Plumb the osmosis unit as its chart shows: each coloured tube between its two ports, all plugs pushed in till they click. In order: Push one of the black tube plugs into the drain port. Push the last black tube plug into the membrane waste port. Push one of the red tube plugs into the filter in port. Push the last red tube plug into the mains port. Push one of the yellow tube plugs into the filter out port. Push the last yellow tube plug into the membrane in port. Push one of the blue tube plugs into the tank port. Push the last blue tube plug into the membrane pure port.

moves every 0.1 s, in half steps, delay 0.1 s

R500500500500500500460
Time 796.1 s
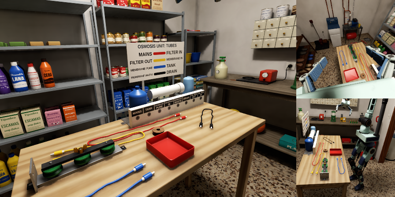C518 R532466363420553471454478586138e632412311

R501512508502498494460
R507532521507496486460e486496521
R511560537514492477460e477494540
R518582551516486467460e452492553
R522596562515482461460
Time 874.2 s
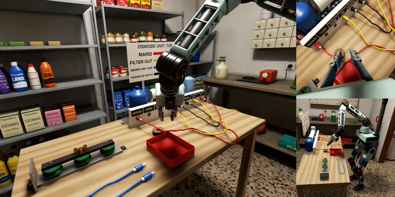C518 R515567394505582557600500490031e573454384

R446512380496542500500e397550455
R448514382500542498500e400554445
R448516384504544498500e399560431
R450518386506546496500e403564419
R453520392509548493500
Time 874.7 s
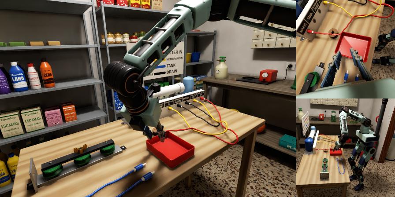C518 R500571362529582550587500451036e545470367

R459522403513546491500e418564390
R467524422513542491500e434554387
R472524436511538491500e449554394
R481524457506526494500e465546421
R486526471504514496500e482536445
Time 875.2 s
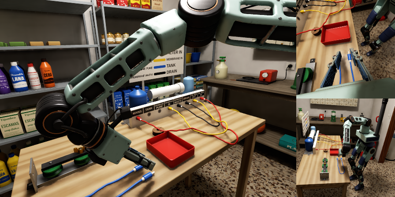C518 R492577341553573542563499422036e528486340

R493522485502506500500e490520469
R496516494e493508483
R498510498e499500492
hold
hold
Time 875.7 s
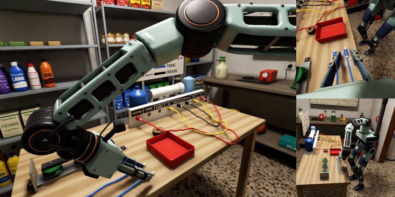C518 R491581339554573541561500420036e526489334

hold
R504506502500500500493
R508514505
R508518507
R504514504
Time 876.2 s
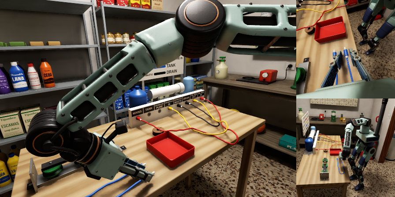C518 R492583340554573541561500421029e526490335

R502510502
R502508502500500500493
R502506502
R502504502500500500476
R500502500
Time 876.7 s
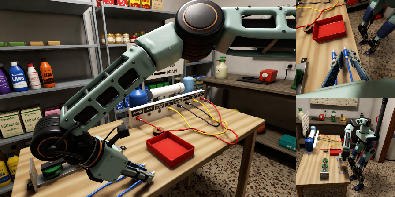C518 R492585340554573541561500421016e526491336

R498500498
hold
hold
hold
R494478494
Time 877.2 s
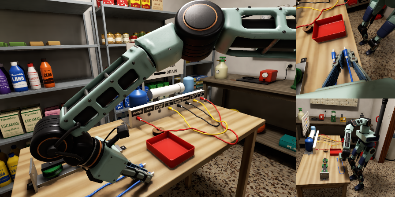C518 R492585340554573541561500421014e526491335

R487456485500496500500e499472480
R472440474500484500500e499462458
R460438467500472500500
R463450483500462500500
R473462508500454500500
